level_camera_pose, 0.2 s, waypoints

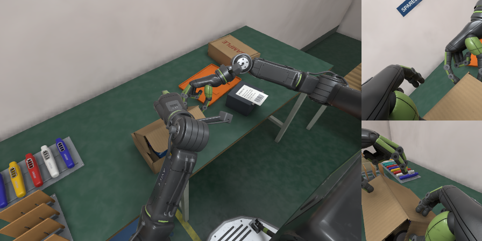R 25 540 507, -34 76 -55, -94 -22 28, 40, tips 15 15 124, 24 69 125, 7 71 126, -9 41 64, -21 39 58. L -41 480 425, -17 90 40, 29 43 -85, 75, tips 15 -2 125, 24 -92 126, 7 -92 125, -10 -40 66, -22 -39 60. Base. Camera 1445, -2 77 64, 100 3 0
R506635377466576445406478528040t500500500i500500500m500500500r500500500l500500500 L490620356483590540529543415075t500500500i500500500m500500500r500500500l500500500 B500500500

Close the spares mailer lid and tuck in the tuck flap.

R506635377466576445406478528038m499497499r500500499 L489620356483590540529543415075
